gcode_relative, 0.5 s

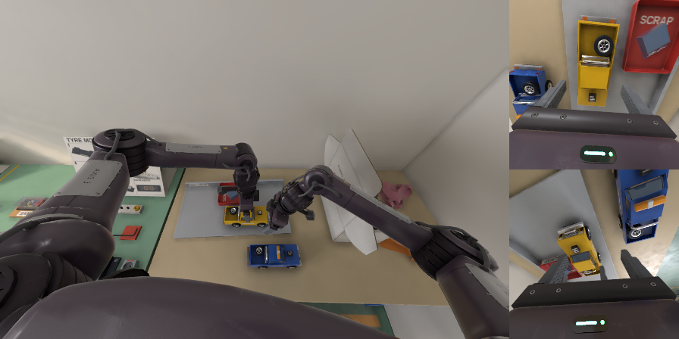R 412 26 144, 0 37 -93, -100 0 0, 93. L 449 117 120, 0 0 -100, 98 22 0, 98. Base. Camera 132 17 762, 63 14 -77, 22 -98 0

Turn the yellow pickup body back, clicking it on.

T2 G91 G1 X-0.4 Y1.9 Z-54.9 A0.3 B0.7 C0.1 S93.6
